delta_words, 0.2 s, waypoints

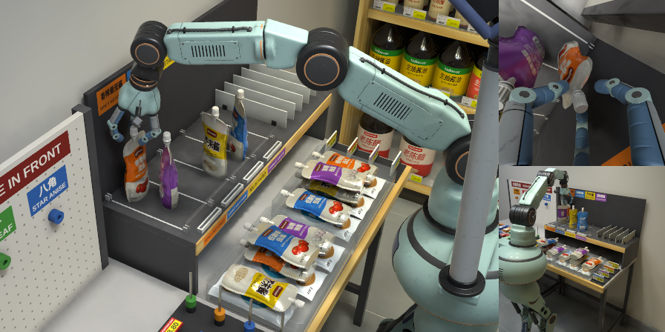R -230 871 1279, -23 97 12, -86 -26 43, 41, tips 0 -28 146, 25 14 147, -24 14 146. Base. Camera 1214, 3 60 80, 100 -4 0

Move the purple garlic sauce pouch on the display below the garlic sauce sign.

R right 7 up 35 near 3 ccw 2 close 1t500500500i500500500m500500500 B500500500
